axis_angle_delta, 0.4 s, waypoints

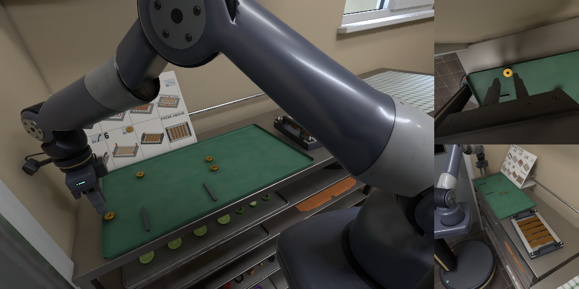R 313 556 66, 0 -1 -100, 94 35 -1, 30. Base. Camera -83 298 417, 85 -9 -52, -17 -98 -10

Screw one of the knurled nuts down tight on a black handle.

position: 0.1 -0.2 -4.5; rotation: 0.51 -0.86 0.00 0.5
base: 0.0 0.0 0.0
